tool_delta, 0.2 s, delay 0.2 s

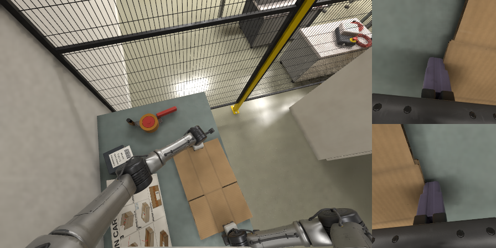R 208 881 -213, 0 100 -1, 34 -1 -94, 0. L 52 879 217, -1 100 1, 34 1 -94, 0. Base. Head 0 69. Camera 1757, 0 93 36, 100 0 0

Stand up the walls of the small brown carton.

R501487480501500500501 L502505482499500500500 B500500500
